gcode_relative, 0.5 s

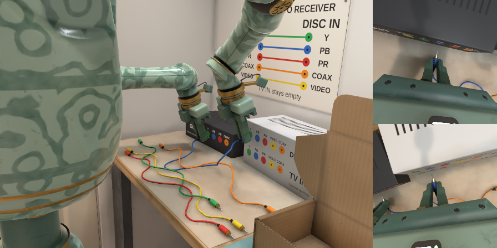R 547 -49 105, 33 -11 -94, -31 -95 0, 11. L 577 142 52, 33 -6 -94, -20 -98 0, 10. Base. Camera -150 -567 384, 65 70 -28, 73 -68 1

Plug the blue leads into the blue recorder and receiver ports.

T1 G91 G1 X11.0 Y-1.9 Z-2.8 A-0.2 B-0.9 C0.6 S0.0
T2 G91 G1 X11.6 Y-2.7 Z1.5 A0.0 B0.0 C0.5 S0.3
